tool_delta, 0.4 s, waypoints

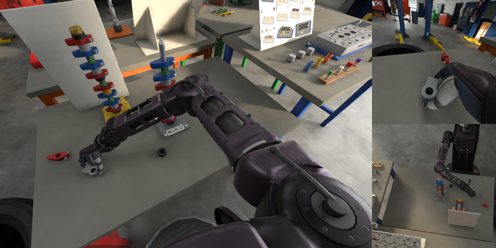R -331 530 213, -15 87 -48, -95 0 31, 32, tips 13 8 105, 13 68 105, 5 36 62, -8 34 55, -18 33 50. Base. Head -28 52. Camera 1265, 0 79 61, 100 0 0

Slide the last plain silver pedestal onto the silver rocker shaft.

R503500495500500500483t501524496i502477495m500500496r500500496l501501497 B500500500 E500500
